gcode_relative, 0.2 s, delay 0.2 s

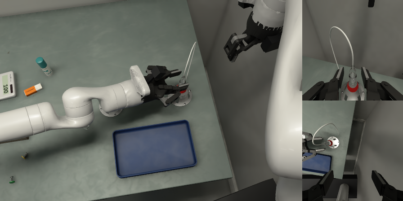R 471 -414 283, 0 0 -100, 0 -100 0, 85. L 522 -255 131, 9 -94 -32, -100 -9 0, 42. Camera 196 -62 886, 36 -12 -93, -34 -94 -1

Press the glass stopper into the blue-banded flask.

T2 G91 G1 X-2.3 Y22.9 Z20.2
